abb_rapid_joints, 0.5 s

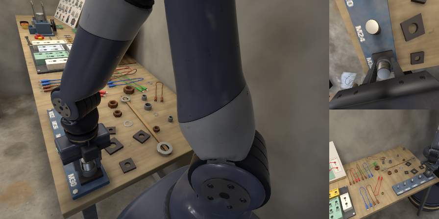R joints -27 32 119 0 28 29, 331 141 45, 1 0 -100, -3 -100 0, 39. Torso joints 550. Base. Camera 14 225 483, 55 -59 -59, -65 -75 15
MoveAbsJ [-27.4,32.3,119.3,0.0,27.8,29.0], vmax, fine, tool0;
g_MoveTo 39.1;
Set_torso [549.6];
Set_base [0.0,0.0,0.0];

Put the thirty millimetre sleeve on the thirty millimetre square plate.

MoveAbsJ [-27.5,32.4,119.3,-0.1,27.8,29.1], vmax, fine, tool0;
g_MoveTo 49.1;
